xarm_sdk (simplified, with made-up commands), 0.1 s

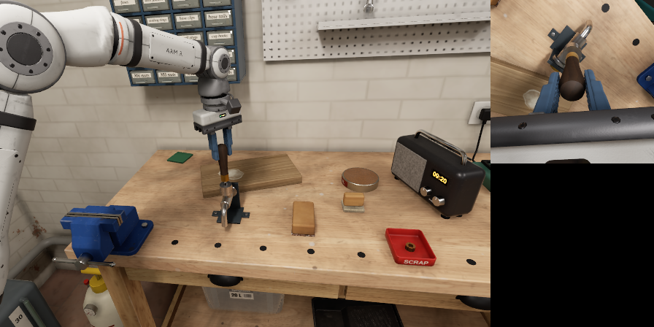R 503 -359 220, 0 0 -100, -54 84 0, 29. Camera -171 -385 550, 88 -4 -48, -8 -99 -6
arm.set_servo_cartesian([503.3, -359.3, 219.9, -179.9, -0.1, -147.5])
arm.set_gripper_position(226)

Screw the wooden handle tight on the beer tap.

arm.set_servo_cartesian([503.5, -359.4, 219.7, -179.9, -0.1, -179.5])
arm.set_gripper_position(150)
